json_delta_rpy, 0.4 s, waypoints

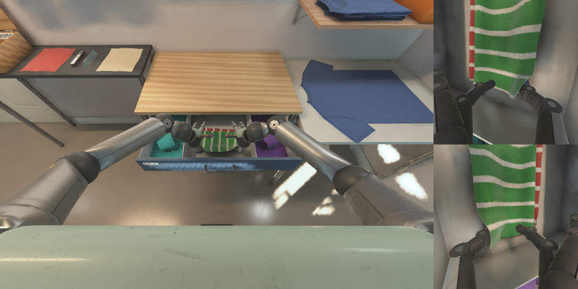R 599 -106 726, 38 21 -90, 92 1 39, 35, tips 0 -27 145, 23 102 129, 0 26 147, -23 103 129. L 601 87 721, 37 -21 -91, -93 0 -38, 36, tips 0 27 145, 23 -102 129, 0 -26 147, -23 -103 129. Base. Head 0 57. Camera 125 0 1450, 54 0 -84, 0 -100 0

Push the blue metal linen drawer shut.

{"right": {"position": {"x": -5.7, "y": -0.1, "z": 25.0}, "rotation": {"roll": 0.1, "pitch": 1.4, "yaw": 0.0}, "grip": 0.36, "thumb": {"thumb_x": 0.0, "thumb_y": -5.2, "thumb_z": -0.1}, "index": {"index_x": 0.0, "index_y": -0.7, "index_z": 0.6}, "middle": {"middle_x": 0.0, "middle_y": 4.4, "middle_z": 0.0}, "ring": {"ring_x": 0.0, "ring_y": 0.2, "ring_z": -0.1}}, "left": {"position": {"x": -6.9, "y": 0.7, "z": 24.5}, "rotation": {"roll": 0.0, "pitch": 1.2, "yaw": 0.0}, "grip": 0.35, "thumb": {"thumb_x": 0.0, "thumb_y": 4.3, "thumb_z": 0.1}, "index": {"index_x": 0.0, "index_y": 0.5, "index_z": -0.4}, "middle": {"middle_x": 0.0, "middle_y": -4.2, "middle_z": -0.3}, "ring": {"ring_x": 0.0, "ring_y": -0.5, "ring_z": -0.1}}, "base": {"forward": 0.2, "left": -0.1, "turn_left": 0.0}, "head": {"pan": 0.0, "tilt": -0.1}}
